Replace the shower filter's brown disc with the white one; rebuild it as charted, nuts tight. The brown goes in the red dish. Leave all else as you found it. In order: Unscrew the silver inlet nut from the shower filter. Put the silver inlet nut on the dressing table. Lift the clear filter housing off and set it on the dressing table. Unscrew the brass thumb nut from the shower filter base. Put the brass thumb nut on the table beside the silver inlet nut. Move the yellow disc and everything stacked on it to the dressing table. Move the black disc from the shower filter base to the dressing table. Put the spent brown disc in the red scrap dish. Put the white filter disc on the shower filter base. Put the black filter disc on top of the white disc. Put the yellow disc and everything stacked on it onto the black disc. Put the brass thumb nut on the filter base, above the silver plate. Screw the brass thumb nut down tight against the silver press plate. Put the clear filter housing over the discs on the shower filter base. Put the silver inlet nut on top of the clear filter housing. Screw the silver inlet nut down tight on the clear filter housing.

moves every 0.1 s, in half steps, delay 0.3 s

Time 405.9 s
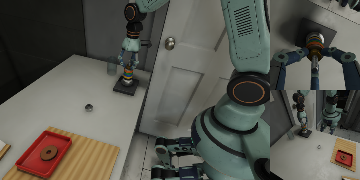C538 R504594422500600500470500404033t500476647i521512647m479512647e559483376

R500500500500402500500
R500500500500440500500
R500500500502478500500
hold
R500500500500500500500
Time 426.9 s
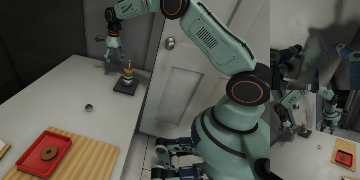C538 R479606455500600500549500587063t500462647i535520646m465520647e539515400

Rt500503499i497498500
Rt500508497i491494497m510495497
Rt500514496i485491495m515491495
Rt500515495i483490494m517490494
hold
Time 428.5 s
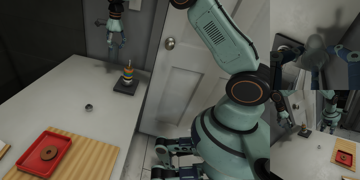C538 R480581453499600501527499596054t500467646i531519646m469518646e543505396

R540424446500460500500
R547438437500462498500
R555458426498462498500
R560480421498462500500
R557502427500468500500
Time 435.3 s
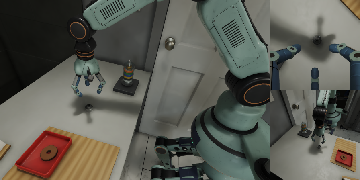C538 R462603372501600500401501510068t500458647i537521647m464521647e537496361

R500520500500498500500
R500508500
hold
hold
R500512502t500505500i495497500m505497500
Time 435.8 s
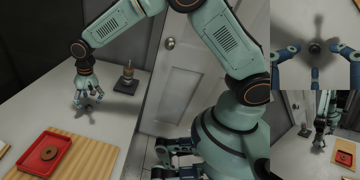C538 R461616371500600500400500500068t500458647i537521647m464521647e530504362

R499528504i491495500
R499540504t500505500i495497500
R500542502500500502500t500505500i496498500m505497500
R500534500t500505500i497498500
R502524500t500504499i495497499m505497499
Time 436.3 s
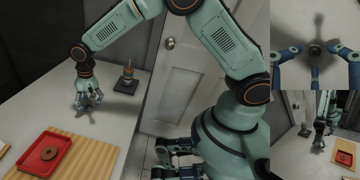C538 R461620372500600500400500500059t500462647i532518647m467519647e529505362

R500512500t500502500i498499500m502499500
Rt500505499i494497498m507496498
Rt500501500i501500500m499500500
Rm499501500
Rt500504501i498499501m503499501
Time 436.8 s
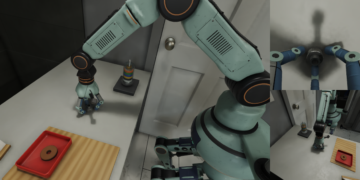C538 R461627372500600500400500500047t500468646i527516646m473516646e527509363

Rt500504501m503498501
Rt500504500m504498500
Rt500506500i496498500m505497500
Rt500506500i496498500m505497500
Rt500505500i496498500
Rt500506500i496498500m505497500
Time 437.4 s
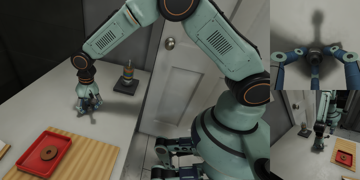C538 R461627372500600500400500500038t500473647i524514646m476514647e527509363

Rt500503499i497498499m504498499
Rt500508496i491495496m510494495
Rt500512494i485491492m516491491
Rt500513493i484490491m517490490
Rt500512494i484491492m516490491
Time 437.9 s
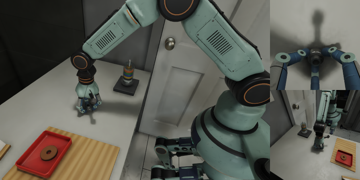C538 R461627372500600500400500500029t500479648i521512647m481512648e527509362

hold
Rt500512495
hold
R500498500
R500486500
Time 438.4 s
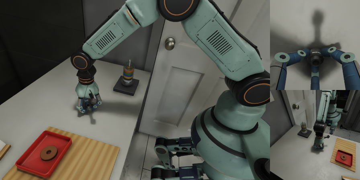C538 R461627372500600500400500500027t500480646i520511646m482511646e527509363

R500468500
R502442500502496500500
R504422501502488500500
R505406505500478500500
R508402512500468500500
R515402521500464500500
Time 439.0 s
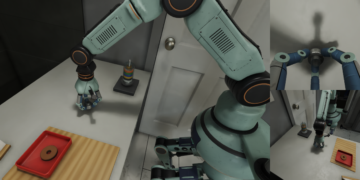C538 R461621372500600500400500499027t500480646i520511646m482511646e529505362

R524404528500462498500i484493493
R532412536500460498500
R539420545500460498500
R547432555500462498500
R556442564500462500500
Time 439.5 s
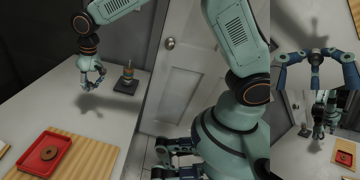C538 R464595376499600500404499471027t500480646i520511646m482511646e541493362

R559456569500462500500
R563468574502460498500
R564480576502460498500
R566488576500462498500
R568494579500462498500
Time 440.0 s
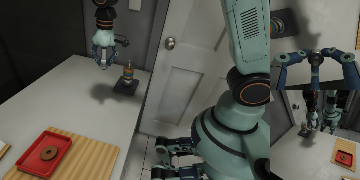C538 R478577391499600500421499438027t500480646i520512646m482511646e554482365

R568502579502462500500
R561512569502470500500
R554520562502480498500
R536526541500490498500
R519526521500490498500
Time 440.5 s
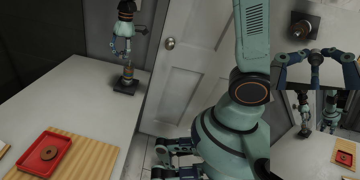C538 R496574412499600500448499414027t500480646i520512646m482511646e563478369

R507518507502460500500
R502506502502424500500
R500500500502406500500
R498498500502402498500
R498498500500402498500
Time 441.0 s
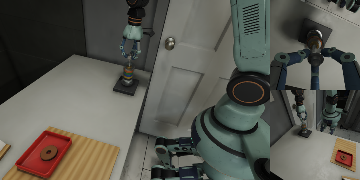C538 R504580421500600500468500405027t500480646i520512646m482511646e564479372

R500500500500408500500
R500500500500444500500
R500500500500480500500
hold
hold
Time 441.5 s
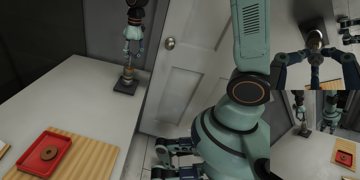C538 R504580422500600500553500415027t500480646i520512646m482511646e564479372

hold
R498502502
R495506503
R495508503
R498508502
R500508500
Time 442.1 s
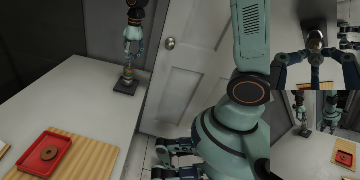C538 R504581422500600500561500420027t500480646i520512646m482511646e564479373

R502508500
R500508500
R500508500
R500508498
R500508500
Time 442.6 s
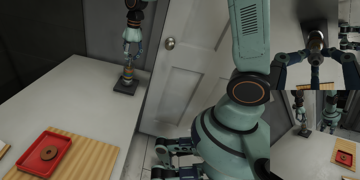C538 R503583422500600500560500420027t500480646i520512646m482511646e563480374

R500506500
R500506500
hold
R500500500
hold
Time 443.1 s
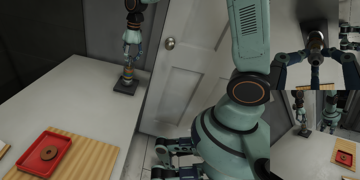C538 R504585422500600500560500420027t500480646i520512646m482511646e562480374

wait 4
R498500500500522502500
R498500500500550502500
R500500500498576500500
R498500500498596500500
R498500500500606500500
R498500500500610500500
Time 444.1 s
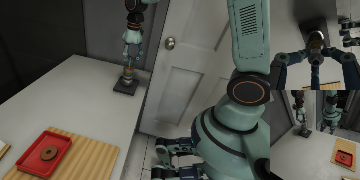C538 R504585422499600500546500411027t500480646i520511646m482511646e562480374

R498502500500608500500t500511495i483494492
R498502500500608500500
R496500499500608500500
R496500499498608500500
R496502499498610500500
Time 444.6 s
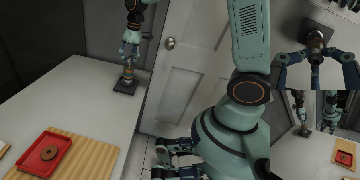C538 R504585422500600500454500411027t500480646i520511646m482511646e562480374

R496502499500608500500
R496500499500608500500
R496500501500608502500t500513495i484496493
R496502501500608502500
R496500501500608500500
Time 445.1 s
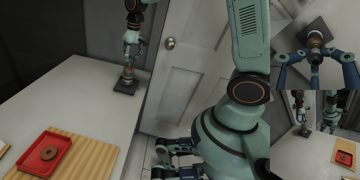C538 R504585422500600500400500491027t500479646i520510645m482510646e562480374

R496500501500610500500
R496502501500608500500
R498502502500608500500
R498500502500608500500
R498500502500610502500
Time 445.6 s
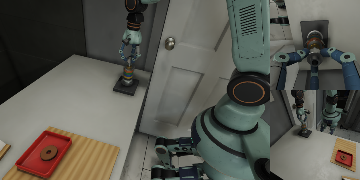C538 R504585422500600500440500580027t500479647i519511645m481509646e562480374

R498502502500608502500i486494494
R497502504500608500500
R497502504500610498500
R498502502500608500500
R500502502500606500500
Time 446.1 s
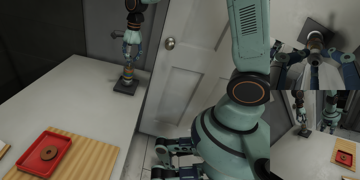C538 R504585422500600499535501594027t500479646i518512645m481510646e562480374

R500502502500610500500
R500502502500608500500
R500502502500608500500
R500502500500600498500
R500502500500564498500
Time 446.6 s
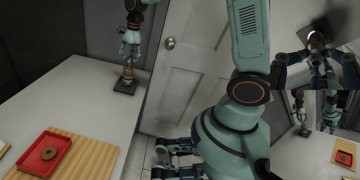C538 R503585422500600500598500520027t500480646i519512646m481511646e562480374

R500502500500522500500i485493493m518490491
hold
hold
R500502500500498500500t500506498i492496497m509495496
R500502500500494500500t500501500i499500500m501500500
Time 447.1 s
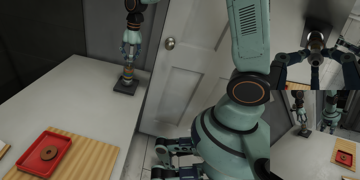C538 R504585422500600500589500454027t500480646i519512646m481511646e562480374

R500502500500484500500t500498500i502501500m498501500
R500502500500472500500t500496500i504502500m497502500
R500502500500452500500t500496500m497502500
R500500500500432500500i502501500
R500500500500416500500t500497500
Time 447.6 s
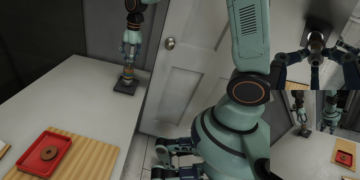C538 R503585422500600500592500461031t500478647i520513646m479512647e562480374

R500500500500402500500
R500498500500398500500
R500498500500396500500t500499500i501500501
R500500500500394500500
R500500500500394500500
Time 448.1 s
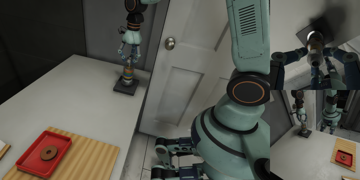C538 R504585422500600500595500532037t500473647i523514646m477513647e562480374

R500500500500398502500
R500500500500396502500
R500500500502394500500
R500500500502394500500
R500500498500396500500
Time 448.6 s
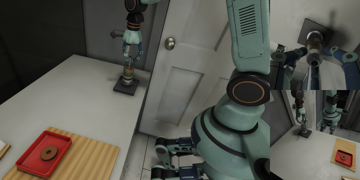C538 R504585422500600500527501596039t500473647i524514647m477513647e562480374

R500500500500396500500
R500498500500396500500
R502498500500396500500
R502500500500396500500
R500500500502396500500
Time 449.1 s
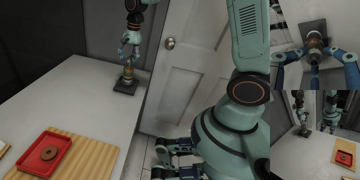C538 R503585422500600500435500576039t500473647i524514647m477513647e562480374

R500500500502396500500
R500500500500396500500
R500500500500394500500
R500500500500396500500
R500500500502396500500
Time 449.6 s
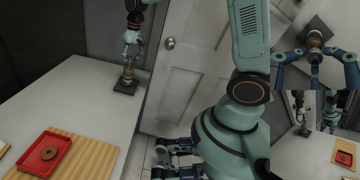C538 R504585422500600500401500489039t500473647i524514647m477513647e562480374

R500500500502396500500
R500500498500396500500
R500498498500394500500
R500500500502396500500
R500500500502396500500
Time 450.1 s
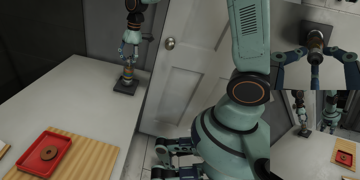C538 R504585422500600500453500412039t500473647i524514647m477513647e562480374

R500500500500396500500
R500498500500404500500
R500500500500440500500
R500500500500478500500
hold
